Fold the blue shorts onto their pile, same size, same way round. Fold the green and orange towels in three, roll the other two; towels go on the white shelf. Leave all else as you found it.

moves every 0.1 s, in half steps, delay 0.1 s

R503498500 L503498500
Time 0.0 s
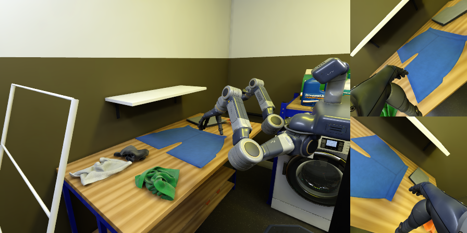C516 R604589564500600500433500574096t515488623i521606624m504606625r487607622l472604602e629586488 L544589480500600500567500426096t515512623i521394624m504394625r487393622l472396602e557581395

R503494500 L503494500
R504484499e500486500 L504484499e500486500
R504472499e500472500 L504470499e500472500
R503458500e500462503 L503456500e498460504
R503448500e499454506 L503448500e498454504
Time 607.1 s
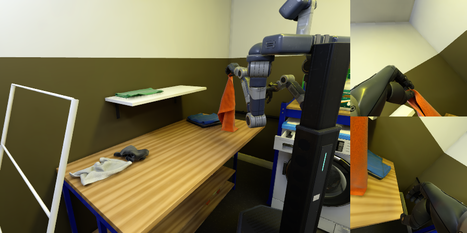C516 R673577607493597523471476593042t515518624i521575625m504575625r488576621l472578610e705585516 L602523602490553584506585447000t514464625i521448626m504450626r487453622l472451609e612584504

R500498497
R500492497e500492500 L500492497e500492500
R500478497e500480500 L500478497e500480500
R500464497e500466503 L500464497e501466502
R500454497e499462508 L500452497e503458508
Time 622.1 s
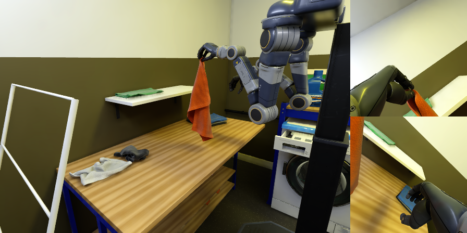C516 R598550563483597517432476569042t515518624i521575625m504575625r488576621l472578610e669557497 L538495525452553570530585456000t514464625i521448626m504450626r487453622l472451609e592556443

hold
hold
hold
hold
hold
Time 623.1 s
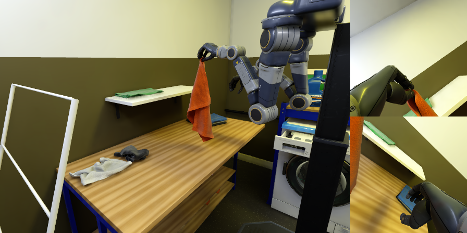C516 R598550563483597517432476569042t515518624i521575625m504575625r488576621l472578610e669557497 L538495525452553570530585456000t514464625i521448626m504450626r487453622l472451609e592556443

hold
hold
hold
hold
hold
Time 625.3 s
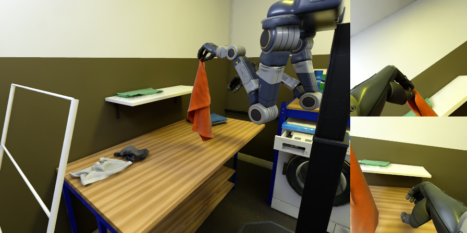C516 R589545552438577488452474584035t515522624i521572625m504572625r488573621l472575610e677553484 L538495525452553570530585456000t514464625i521448626m504450626r487453622l472451609e592556443

R482492476483504525500
R479492475482504526500
R479492475481504524500
R478492474482504523500
R477492472483504525500
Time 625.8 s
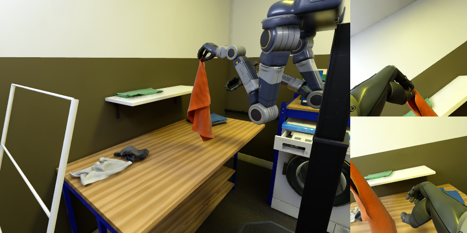C516 R582542545421558479461480590035t515522624i521572625m504572625r488573621l472575610e681550478 L538495525452553570530585456000t514464625i521448626m504450626r487453622l472451609e592556443

R476492471483504525500
R473492470482504523500
R472490469481504524500
R471490467482506526500
R469490465483506525500
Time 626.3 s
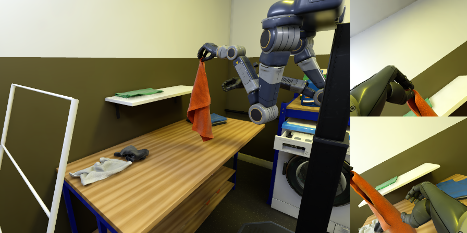C516 R574539537409534475469487594035t515522624i521572625m504572625r488573621l472575610e685547474 L538495525452553570530585456000t514464625i521448626m504450626r487453622l472451609e592556443

R467490465482504523500
R465490463482504523500
R467490465484504522500
R471492467485504521500
R477492475487502517500
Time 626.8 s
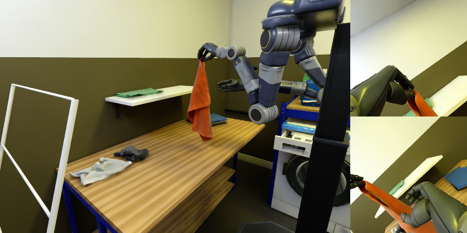C516 R564536528403509475475497597035t515522624i521572625m504572625r488573621l472575610e684546473 L538495525452553570530585456000t514464625i521448626m504450626r487453622l472451609e592556443

R483494480491502512500
R492496489496500508500
R499498496500500503500
hold
hold
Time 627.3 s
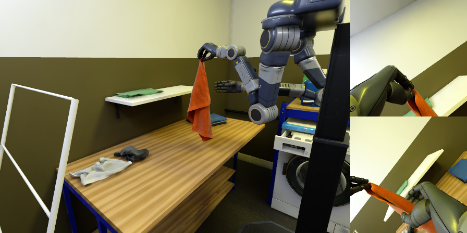C516 R561534525403500476476500597035t515522624i521572625m504572625r488573621l472575610e683547474 L538495525452553570530585456000t514464625i521448626m504450626r487453622l472451609e592556443

hold
hold
hold
hold
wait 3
Re504504509
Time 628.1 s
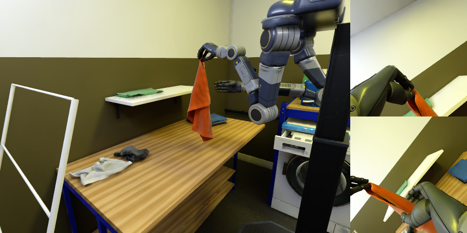C516 R561534525403500476476500597035t515522624i521572625m504572625r488573621l472575610e683547474 L538495525452553570530585456000t514464625i521448626m504450626r487453622l472451609e592556443

hold
Re504504512
hold
Re504502512
hold
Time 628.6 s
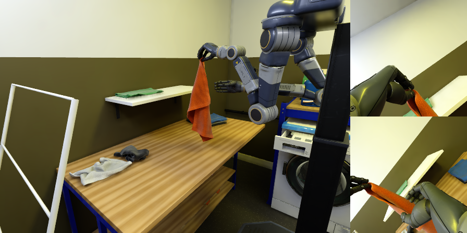C516 R561534525403500476476500597035t515522624i521572625m504572625r488573621l472575610e685548477 L538495525452553570530585456000t514464625i521448626m504450626r487453622l472451609e592556443

Re504504512
hold
Re503502510
hold
Re504504512
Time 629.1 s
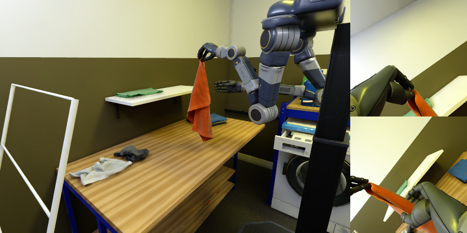C516 R561534525403500476476500597035t515522624i521572625m504572625r488573621l472575610e686548479 L538495525452553570530585456000t514464625i521448626m504450626r487453622l472451609e592556443

hold
Re504504515
hold
R499496498e501504514
R496492498500502500500e496504511
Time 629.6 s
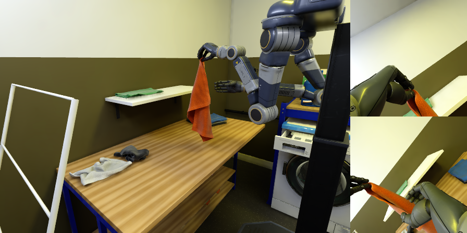C516 R561534525403500476476500597035t515522624i521572625m504572625r488573621l472575610e687550483 L538495525452553570530585456000t514464625i521448626m504450626r487453622l472451609e592556443

R491484494500504500500
R485480494500504500500
R481478491500504500500
R479478488500506500500
R477478489500506500500
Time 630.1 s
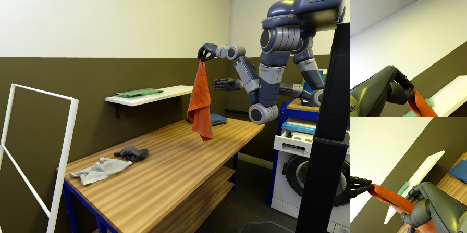C516 R556530524402500480480500598035t515522624i521572625m504572625r488573621l472575610e681551482 L538495525452553570530585456000t514464625i521448626m504450626r487453622l472451609e592556443

R476482488500506500500
R475486486500506500500
R475488486500506500500
R475488486500506500500e470510513
R476490485501506502500e470510520
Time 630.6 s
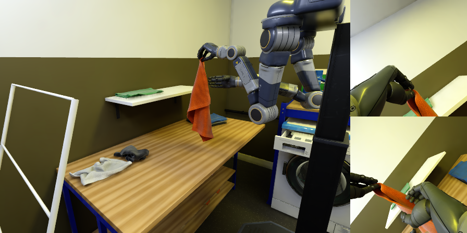C516 R549525521401500486486500599035t515522624i521572625m504572625r488573621l472575610e673554485 L538495525452553570530585456000t514464625i521448626m504450626r487453622l472451609e592556443

R479494485501506502500e474512529
R483496487498504501500e477510529
R490498493500502500500e485506521
Re493502510
R503498498500500500500
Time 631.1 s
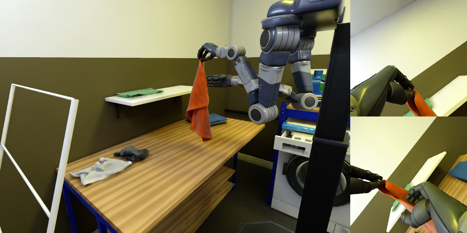C516 R544525519401500490490500599035t515522624i521572625m504572625r488573621l472575610e668556491 L538495525452553570530585456000t514464625i521448626m504450626r487453622l472451609e592556443

hold
hold
R502500499
hold
hold
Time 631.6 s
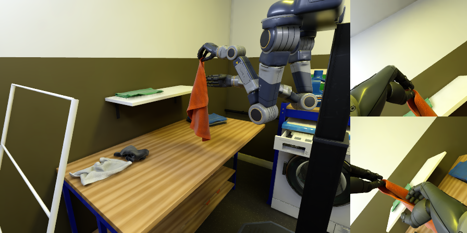C516 R544524519401500490490500599035t515522624i521572625m504572625r488573621l472575610e668556490 L538495525452553570530585456000t514464625i521448626m504450626r487453622l472451609e592556443

hold
hold
hold
hold
hold
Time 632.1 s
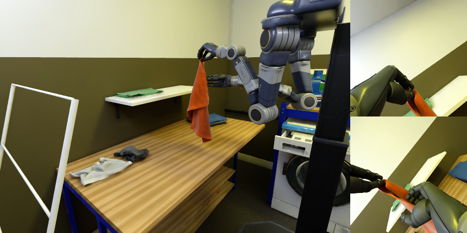C516 R544524519401500490490500599035t515522624i521572625m504572625r488573621l472575610e668556490 L538495525452553570530585456000t514464625i521448626m504450626r487453622l472451609e592556443

hold
hold
hold
hold
hold
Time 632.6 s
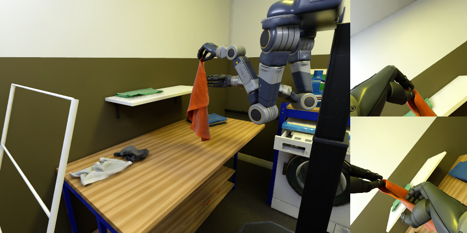C516 R544524519401500490490500599035t515522624i521572625m504572625r488573621l472575610e668556490 L538495525452553570530585456000t514464625i521448626m504450626r487453622l472451609e592556443

hold
hold
hold
hold
hold
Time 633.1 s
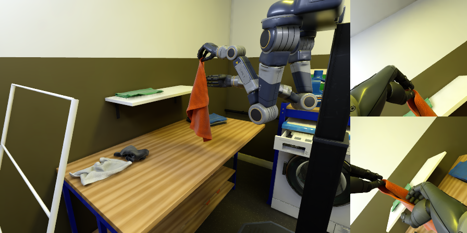C516 R544524519401500490490500599035t515522624i521572625m504572625r488573621l472575610e668556490 L538495525452553570530585456000t514464625i521448626m504450626r487453622l472451609e592556443

hold
hold
hold
hold
hold
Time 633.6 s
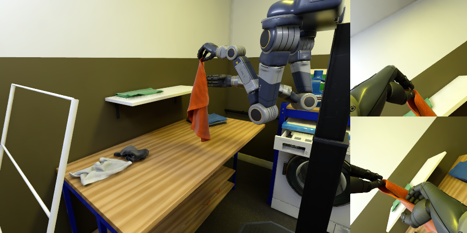C516 R544524519401500490490500599035t515522624i521572625m504572625r488573621l472575610e668556490 L538495525452553570530585456000t514464625i521448626m504450626r487453622l472451609e592556443

hold
hold
hold
hold
hold
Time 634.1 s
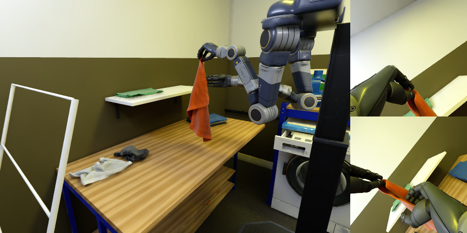C516 R544524519401500490490500599035t515522624i521572625m504572625r488573621l472575610e668556490 L538495525452553570530585456000t514464625i521448626m504450626r487453622l472451609e592556443

hold
hold
hold
hold
hold
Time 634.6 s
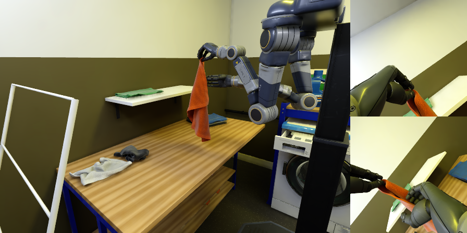C516 R544524519401500490490500599035t515522624i521572625m504572625r488573621l472575610e668556490 L538495525452553570530585456000t514464625i521448626m504450626r487453622l472451609e592556443

hold
hold
hold
hold
hold
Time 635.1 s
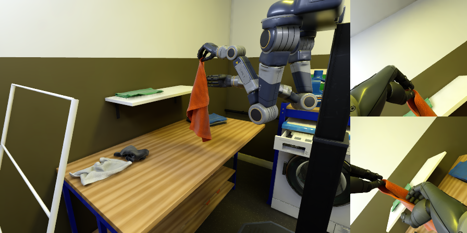C516 R544524519401500490490500599035t515522624i521572625m504572625r488573621l472575610e668556490 L538495525452553570530585456000t514464625i521448626m504450626r487453622l472451609e592556443

hold
hold
hold
hold
hold
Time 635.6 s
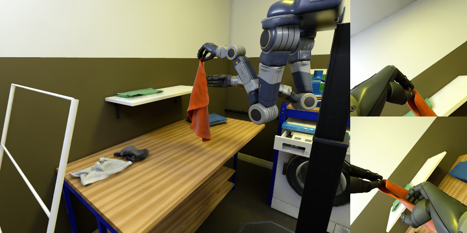C516 R544524519401500490490500599035t515522624i521572625m504572625r488573621l472575610e668556490 L538495525452553570530585456000t514464625i521448626m504450626r487453622l472451609e592556443

hold
hold
hold
hold
hold
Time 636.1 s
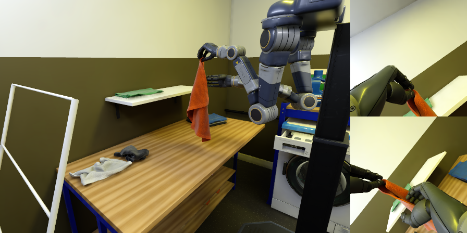C516 R544524519401500490490500599035t515522624i521572625m504572625r488573621l472575610e668556490 L538495525452553570530585456000t514464625i521448626m504450626r487453622l472451609e592556443

hold
hold
hold
hold
hold
